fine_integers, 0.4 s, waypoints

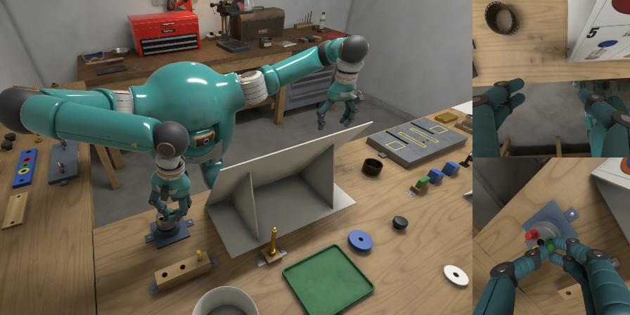R 469 -139 86, -9 -15 -98, 45 87 -17, 0, tips 0 -10 145, 12 9 147, -12 4 145. L 338 425 159, -1 -1 -100, 0 -100 1, 74, tips 0 46 145, 12 -45 146, -12 -45 146. Base. Camera 930 -119 603, -74 25 -62, 33 94 -1
46896,-13877,8576,-7333,-29938,2607,13,0,-1036,14489,1152,937,14657,-1152,438,14490,33761,42471,15876,31337,8,-134,7390,0,4613,14534,1151,-4488,14648,-1151,-4488,14648,0,0,0

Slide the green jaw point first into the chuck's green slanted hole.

46924,-13842,8808,-7337,-29936,2611,527,0,-1340,14472,1151,1234,14639,-1152,794,14489,33760,42474,15874,31337,8,-135,7396,0,4588,14487,1151,-4512,14644,-1151,-4513,14644,-19,21,0
